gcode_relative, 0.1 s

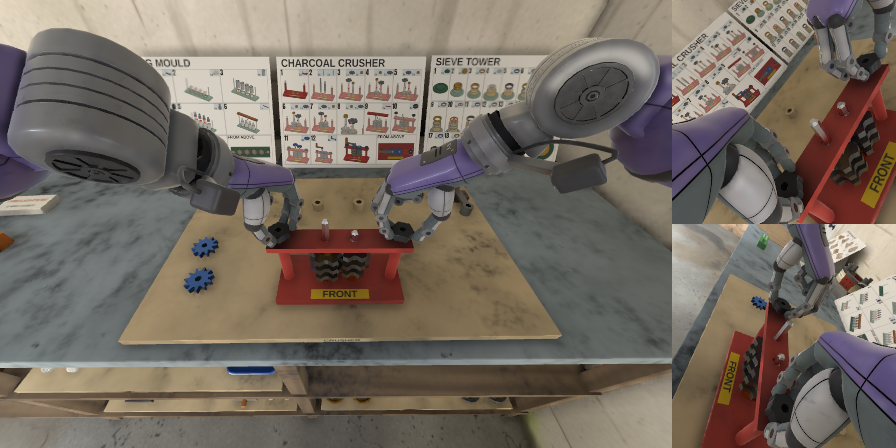R 427 -100 151, -1 0 -100, 33 94 0, 25, tips 16 27 124, 24 66 125, 6 68 125, -10 44 55. L 427 85 152, 1 0 -100, -88 48 -1, 25, tips 16 -28 124, 24 -68 125, 6 -68 125, -10 -41 57. Base. Head 0 45. Camera 186 1 407, 71 0 -71, 0 -100 0

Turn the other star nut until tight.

T1 G91 G1 X0.0 Y0.0 Z0.0 A0.3 B-0.1 C-3.3 S10.6
T2 G91 G1 X0.9 Y0.0 Z0.3 A0.1 B-0.2 C-3.3 S9.0
